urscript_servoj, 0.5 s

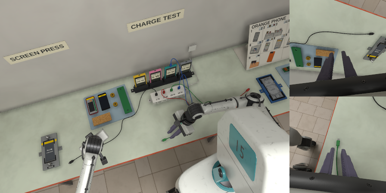R joints 55 30 -73 116 66 -74 171, 365 25 57, 2 46 -89, 100 -5 0, 21. L joints 67 77 -59 116 69 -84 51, 489 403 190, 42 11 -90, -25 97 0, 25. Torso joints 390. Base. Camera 105 226 1215, 42 -13 -90, -44 -90 -7
servoj([0.9586, 0.5230, -1.2663, 2.0164, 1.1543, -1.2918, 2.9837]) # right
rq_move(214) # right
servoj([1.1700, 1.3397, -1.0234, 2.0204, 1.2081, -1.4679, 0.8917]) # left
rq_move(206) # left
set_torso([0.390])
set_base([0.000, 0.000, 0.0000])

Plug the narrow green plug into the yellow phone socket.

servoj([0.9334, 0.4678, -1.2989, 1.9579, 1.1022, -1.2658, 2.9820]) # right
servoj([1.1696, 1.3396, -1.0235, 2.0191, 1.2082, -1.4666, 0.8905]) # left
